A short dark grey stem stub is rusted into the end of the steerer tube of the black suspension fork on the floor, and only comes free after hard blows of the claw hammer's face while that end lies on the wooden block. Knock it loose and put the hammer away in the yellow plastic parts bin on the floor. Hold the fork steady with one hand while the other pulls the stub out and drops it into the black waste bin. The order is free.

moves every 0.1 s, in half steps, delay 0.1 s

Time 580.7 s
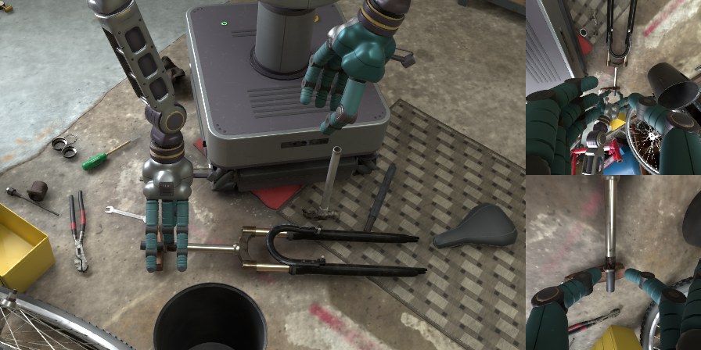C550 R460819470500596472506473404046t500461732i537661710m500535734r463664707e434628508 L551718484472596495509497400059t500545732i537458735m500458735r463458735e580523496

R447406498511500500500e465402460
R441408491513500501500e486396449
R442412489514500502500e509396441
R440420488516500502500
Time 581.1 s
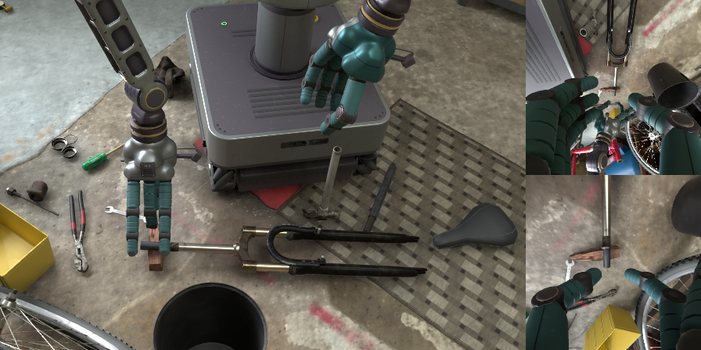C550 R450800470500597476506476403046t500461732i537661710m500535734r463664707e424608501 L551718484472596495509497400059t500545732i537458735m500458735r463458735e580523496

R449428488516500502500
R456440491514500503500
R466454493509500504500
R481476499
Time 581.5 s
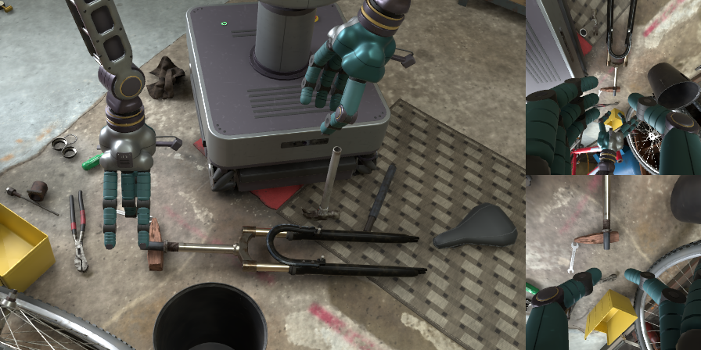C550 R439786468499599484506484401046t500461732i537661710m500535734r463664707e426590493 L551718483472596495509497400059t500545732i537458735m500458735r463458735e579523496

hold
R501498503
hold
hold
